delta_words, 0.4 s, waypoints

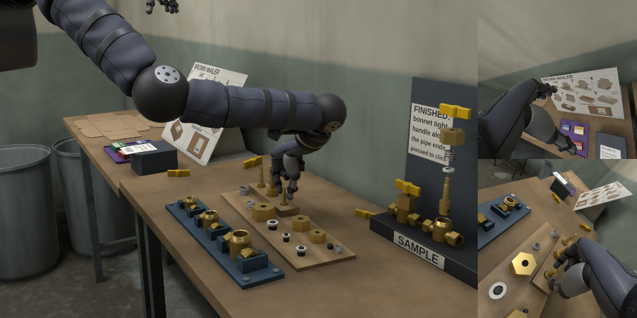R 88 393 1021, -3 100 5, -49 -6 87, 10, tips 15 29 124, 16 64 126, 6 44 74, -10 40 66, -21 39 60. L -215 21 1492, 0 100 0, -48 0 -88, 96, tips 15 12 123, 21 -106 124, 4 -106 125, -13 -107 122, -28 -104 102. Base. Camera 448, -1 30 95, 100 3 0

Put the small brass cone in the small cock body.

R right 0 close 6t500504500i500495500m500500500r500500500l501500499 L right 0
